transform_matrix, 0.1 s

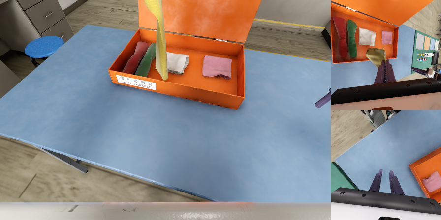R 336 -355 197, 0 0 -100, 84 55 0, 26. L 593 28 329, -3 -56 -83, -4 -83 56, 3. Base. Head 0 55. Camera 142 1 461, 57 0 -82, 0 -100 0
right matrix: -0.547 0.837 -0.004 0.336 0.837 0.547 -0.003 -0.355 -0.001 -0.005 -1.000 0.197; gripper: 0.026
left matrix: 0.999 -0.041 -0.033 0.593 -0.052 -0.829 -0.557 0.028 -0.005 0.558 -0.830 0.329; gripper: 0.003
base: 0.000 0.000 0.000
head: -0.001 0.959

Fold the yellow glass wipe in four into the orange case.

right matrix: -0.547 0.837 -0.003 0.335 0.837 0.547 -0.002 -0.356 0.000 -0.004 -1.000 0.197
left matrix: 0.999 -0.042 -0.034 0.593 -0.054 -0.830 -0.555 0.026 -0.005 0.556 -0.831 0.329
base: 0.000 0.000 -0.054
